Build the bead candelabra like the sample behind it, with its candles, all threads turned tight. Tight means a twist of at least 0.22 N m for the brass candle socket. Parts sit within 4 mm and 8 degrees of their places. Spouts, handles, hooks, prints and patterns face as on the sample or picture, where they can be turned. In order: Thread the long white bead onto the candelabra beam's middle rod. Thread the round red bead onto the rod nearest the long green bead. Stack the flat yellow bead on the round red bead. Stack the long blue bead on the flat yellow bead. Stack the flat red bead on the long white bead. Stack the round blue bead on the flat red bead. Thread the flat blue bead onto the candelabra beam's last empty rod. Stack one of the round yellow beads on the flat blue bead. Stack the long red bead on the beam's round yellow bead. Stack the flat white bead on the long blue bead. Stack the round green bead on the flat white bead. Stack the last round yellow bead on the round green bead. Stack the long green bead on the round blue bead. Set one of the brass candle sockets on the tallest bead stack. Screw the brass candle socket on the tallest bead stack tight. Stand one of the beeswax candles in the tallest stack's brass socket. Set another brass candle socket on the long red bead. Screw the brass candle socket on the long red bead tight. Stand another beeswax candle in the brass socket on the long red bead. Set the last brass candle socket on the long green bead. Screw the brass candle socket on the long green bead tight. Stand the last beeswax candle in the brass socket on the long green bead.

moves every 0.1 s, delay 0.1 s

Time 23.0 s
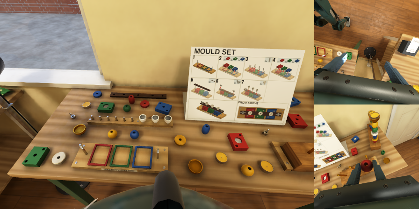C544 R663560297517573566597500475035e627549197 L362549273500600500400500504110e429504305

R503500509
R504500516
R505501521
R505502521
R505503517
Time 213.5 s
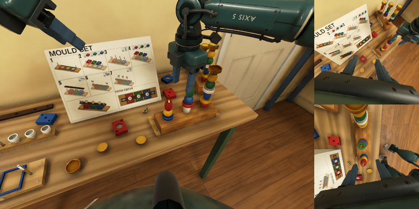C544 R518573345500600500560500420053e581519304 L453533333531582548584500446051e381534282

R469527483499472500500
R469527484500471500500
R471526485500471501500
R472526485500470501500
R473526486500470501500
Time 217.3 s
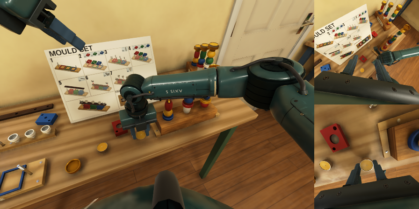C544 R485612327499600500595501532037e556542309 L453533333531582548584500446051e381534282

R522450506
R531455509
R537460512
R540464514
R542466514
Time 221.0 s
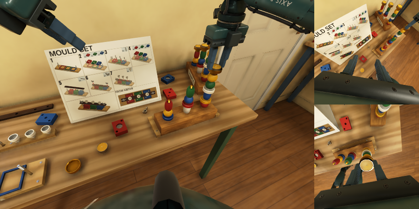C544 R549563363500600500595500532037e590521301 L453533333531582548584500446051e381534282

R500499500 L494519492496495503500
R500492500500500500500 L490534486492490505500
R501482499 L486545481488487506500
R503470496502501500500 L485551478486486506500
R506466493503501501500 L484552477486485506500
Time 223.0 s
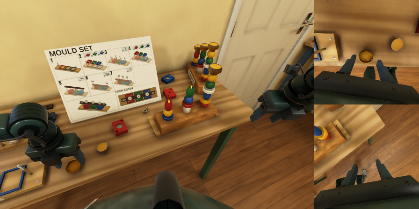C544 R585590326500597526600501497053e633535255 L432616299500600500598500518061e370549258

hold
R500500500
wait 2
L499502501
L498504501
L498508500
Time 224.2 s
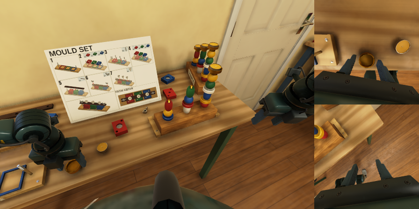C544 R585592325501597526600500496053e633536254 L431621299500600500598500517061e370551258

hold
hold
L500500500500499500479
hold
L500500500500500500500
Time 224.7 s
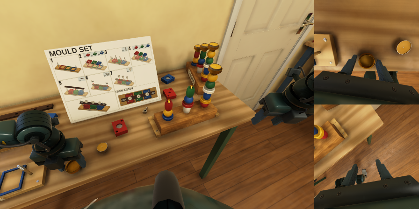C544 R585592325501597526600500496053e633536254 L431622299500600500598500518052e371551258

hold
hold
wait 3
L500491500
L502479501e499490502
L508464503500499500500e500491506
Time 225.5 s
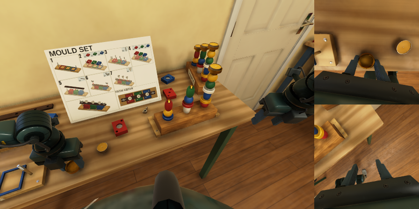C544 R585592325501597526600500496053e633536254 L431621299500600500598500518045e370551257

L515454507500497500500e504496515
L527457512499495500500
L539466517499493500500
L548478521499491499500
L551488523499490499500
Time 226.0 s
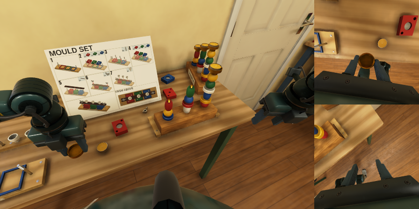C544 R586591325501597526600500496053e633535254 L442601304500600500597500524045e375550270

L553493523499491499500
L553493523500493500500
L554491523500495500500e546496543
L554490523500496499500e546487538
L553488523500497499500e548487533
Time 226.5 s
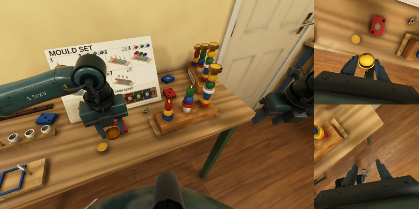C544 R585591325501597526600500496053e633535254 L468596316500600498593501538045e398556296

L552486522500497499500e550483529
L552483521501496500500e550477525
L551480520501495500500
L550477519501493500500
L548476519501492499500
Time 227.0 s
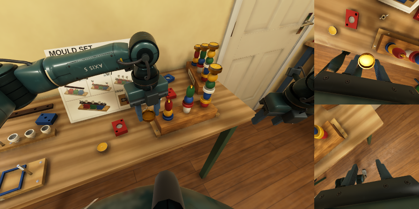C544 R585591325501597526600500496053e633535254 L495588328500600499590501545045e424546311

L542480520501492499500
L533487521500493500500
L518497519500495500500
L505505515
L498506508501499499500
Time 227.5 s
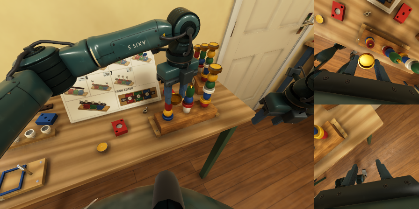C544 R585591325501597526600500496053e633535254 L514580339499600499583501556045e445539314

hold
hold
hold
hold
L498500504
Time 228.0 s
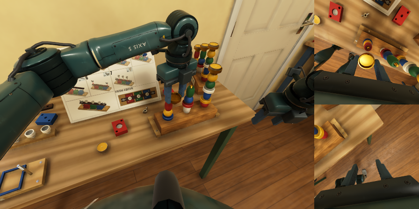C544 R585591325500597526600500496053e633535254 L514582341500600500583500556045e445540314

L495500507
L492500512
L490501514
L492504511
L496506506
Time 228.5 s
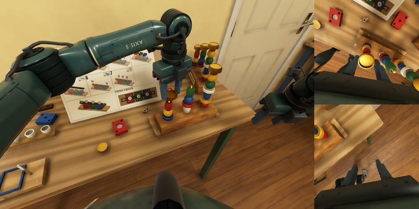C544 R585591325501597526600500496053e633535254 L511582346500600500583500556045e444540314

L499507502
L500506500
hold
L500501500
hold
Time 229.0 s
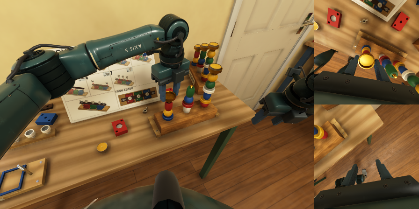C544 R586591325501597526600500496053e633535254 L510585346500600500583500556045e443541314

hold
hold
L500501500
L500501500500503500500
L500502500500520500500
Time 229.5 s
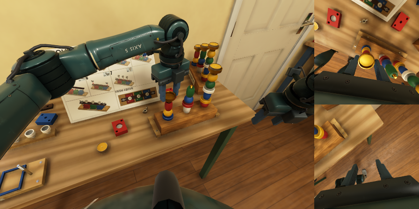C544 R585591325501597526600500496053e633535254 L510585346500600500583500556046e443541314

L500502500501538500500
L500502500501547500500
L500503500501549500500
L500503500501550500500
L500502500501550500500
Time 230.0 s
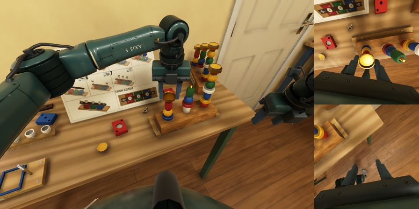C544 R585591325501597526600500496053e633536254 L510586346500600500599500489045e443541315

L500502500500550500500
L500502500500550500500
L500502500501550500500
L500502500501550500500
L500502500501550500500
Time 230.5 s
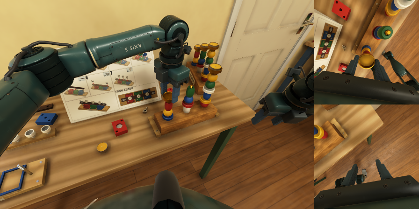C544 R585591325501597526600500496053e633536254 L510586346500600500554500416045e443540315

L500502500501550500500
L500501500501550500500
L500502500502550500500
L500502500502550500500
L500502500502550500500
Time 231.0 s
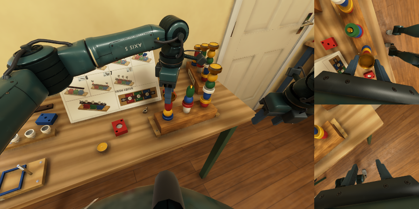C544 R585591325501597526600500496053e633535254 L510586346500600499469499405046e443539314

L500501500501550500500
L500501500501550499500
L500502500501550499500
L500502500501550499500
L500501500501550499500
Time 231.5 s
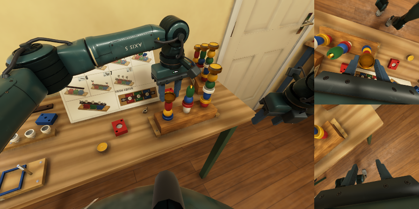C544 R585591325500597526600500496053e633535254 L510586346499600500406499465045e443538315

L500501500501550499500
L500501500501550499500
L500502500501549499500
L500502500500549500500
L500501500500536500500
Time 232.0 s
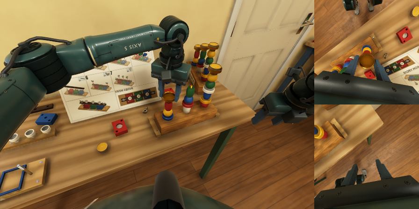C544 R585591325501597526600500496053e633536254 L510586346500600500413500550045e442538315

L500501500500517500500
hold
hold
L500500500500500500510
L500500500500500500509
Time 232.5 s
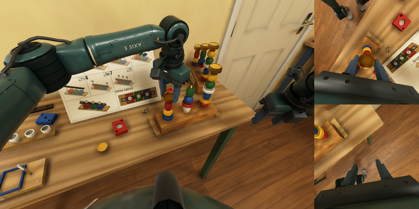C544 R585591325501597526600500496053e633535254 L510586346500600500428500569047e442537315

hold
hold
L500500500500493500500
L500501500500473500500
L500501500499454500500
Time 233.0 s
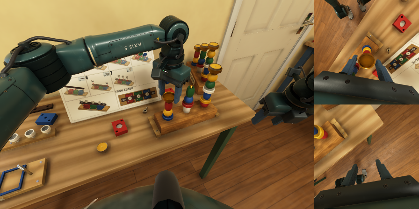C544 R585591325501597526600500496053e633535254 L510586346500600500423500564054e442537314

L500501500499445500500
L500500500499443500500
L500500500500443500500
L500500500500443500500
L500500500499444500500
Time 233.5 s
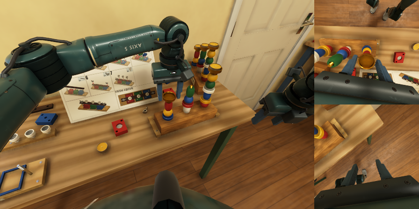C544 R585591325501597526600500496053e633535254 L510586346500600500404500472054e442538314

L500500500499444500500
L500500500499443500500
L500500500500443500500
L500500500500444500500
L500500500500444500500
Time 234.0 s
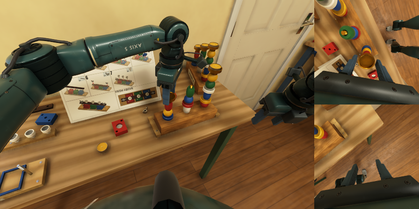C544 R585591325501597526600500496053e633535254 L510586346500600500473500404054e443538314

L500500500499443500500
L500500500499443500500
L500500500499443500500
L500500500500444500500
L500500500500444500500
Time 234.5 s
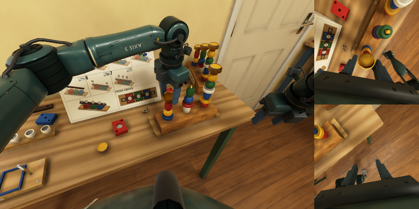C544 R585591325501597526600500496053e633535254 L510586346500600500567500426054e443538314

L500500500499444500500
L500500500499443500500e501504500
L500500500499443500500
L500500500500443500500
L500500500499444500500
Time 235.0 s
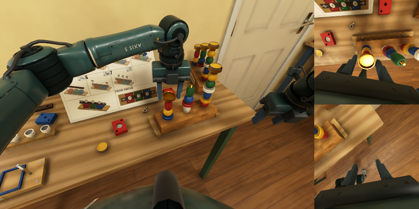C544 R585591325501597526600500496053e633535253 L510586346500600500598500518054e443539314

L500500500499444500500
L500500500499443500500
L500500500499443500500
L500500500499450500500
L500500500500470500500
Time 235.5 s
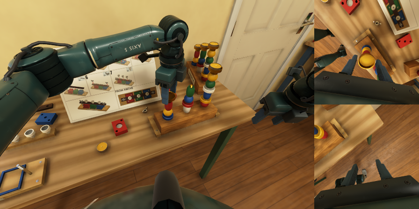C544 R585591325501597526600500496053e633535254 L510586346500600500538500592054e442540314

hold
hold
L500500500500501500486
hold
hold
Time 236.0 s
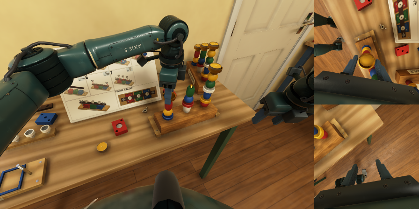C544 R585591325501597526600500496053e633535254 L510586346500600500522500598046e442540314

hold
hold
L500500500500516501500
L500500500500538501500
L500500500500552500500
L500500500501556500500
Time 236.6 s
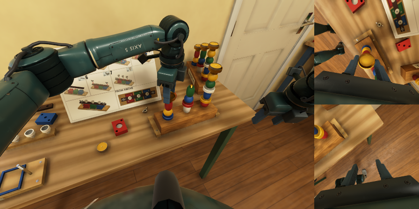C544 R585591325501597526600500496053e633535254 L510586346500600500545500589046e443540314

L500500500501556500500
L500500500501556500500
L500500500501557500500
L500500500501557499500
L500500500501557499500
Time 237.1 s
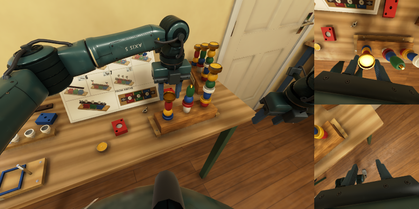C544 R585591325501597526600500496053e633535254 L510586346499600500599501510046e443539314

L500500500501557499500
L500500500501557499500
L500500500501556500500
L500500500501556500500
L500500500501557500500
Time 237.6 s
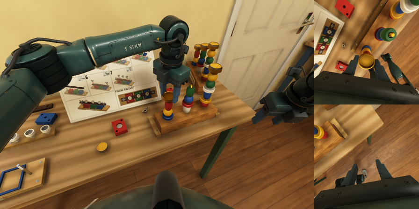C544 R585591325501597526600500496053e633535254 L510586346500600500561500421046e442538314

L500500500501557500500
L500500500501557500500
L500500500501557500500
L500500500501557500500
L500500500502556499500
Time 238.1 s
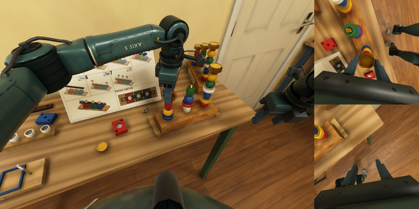C544 R585591325501597526600500496053e633535253 L510586346500600499466499406046e443538314

L500500500502556499500
L500500500502557499500
L500500500501557499500
L500500500501557499500
L500500500501557499500
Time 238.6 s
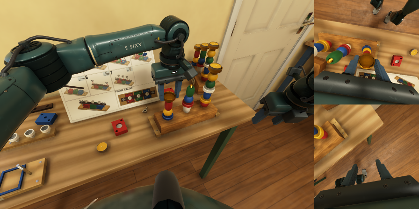C544 R585591325500597526600500496053e633535253 L510586346499600500402499479046e443537314

L500500500501557499500
L500500500501556499500
L500500500500540499500
L500500500500519500500
hold
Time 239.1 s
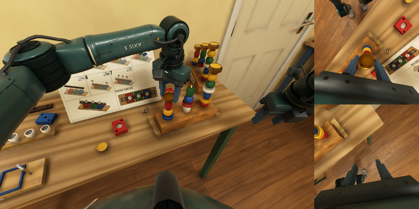C544 R585591325500597526600500496053e633535254 L510586346500600500425500566046e442537314

hold
L500500500500499500510
L500500500500499500509
hold
hold
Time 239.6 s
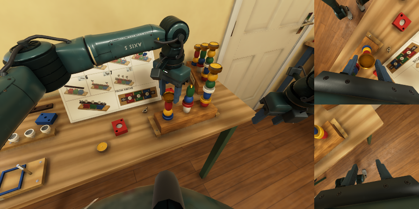C544 R585591325501597526600500496053e633535254 L510586346500600500428500569055e442537314

hold
L500500500499484500500
L500500500499462500500
L500500500500448500500
L500500500500444500500
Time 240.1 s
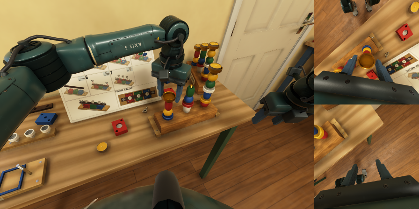C544 R585591325501597526600500496053e633535254 L510586346500600500409500540055e443537314

L500500500499444500500
L500500500499444499500
L500500500500443500500
L500500500500443500500
L500500500499444500500
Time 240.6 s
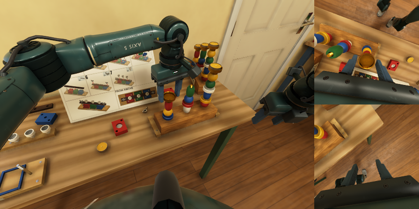C544 R586591325501597526600500496053e633535254 L510586346500600500417500444055e442537314

L500500500499444500500
L500500500499443500500e500504501
L500499500500443500500
L500500500499443500500
L500499500499444500500
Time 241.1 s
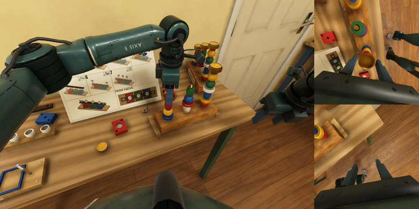C544 R585591325501597526600500496053e633535254 L510586346500600500503500400055e443538314

L500500500499444500500
L500500500500444500500
L500500500500443500500
L500500500499443500500
L500500500499443500500
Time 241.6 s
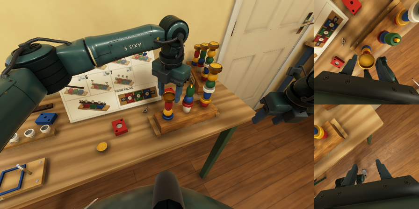C544 R585591325501597526600500496053e633535254 L510586346500600500586500449055e442538314

L500500500499444500500
L500500500500444500500e501504500
L500500500499443500500
L500501499499443500500
L500501500499443500500
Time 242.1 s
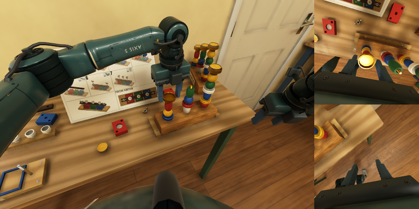C544 R586592325500597526600500496053e633536254 L510586346500600500589500546055e443540314

L500500500499444500500
L500499500499444500500
L500500500499460501500
L500500500500481500500
hold
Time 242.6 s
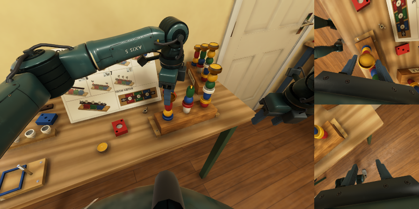C544 R585592325501597526600500496053e633536254 L510586346500600500523500597055e443541314

hold
L500500500500501500486
hold
hold
hold
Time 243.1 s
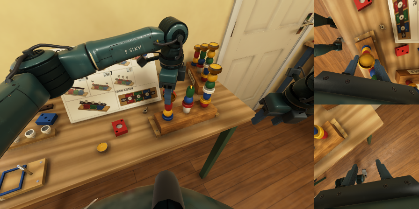C544 R585592325501597526600500496053e633536254 L510586346500600500522500598046e442541314

hold
L500500500500516500494
L500500500500538500500
L500500500501552500500
L500500500501556500500
L500500500501557500500
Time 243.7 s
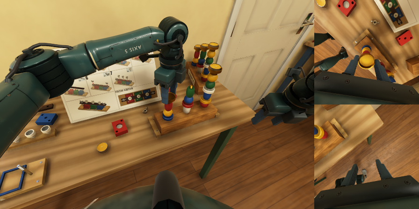C544 R585592325501597526600500496053e633536254 L510586346500600500562500579046e442541314

L500500500501557500500
L500500500502556500500
L500500500501556499500
L500500500501546499500
L500500500500532499500
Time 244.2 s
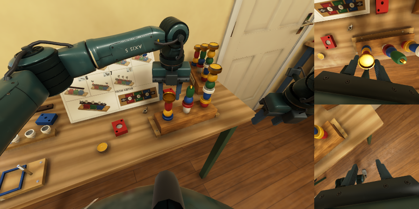C544 R585592325500597526600500496053e633536254 L510586346500600500599500490046e443539314

L500500500500522500500
L500500500500519500500
L500500500500518500500
L500500500500519500500
L500500500500529500500
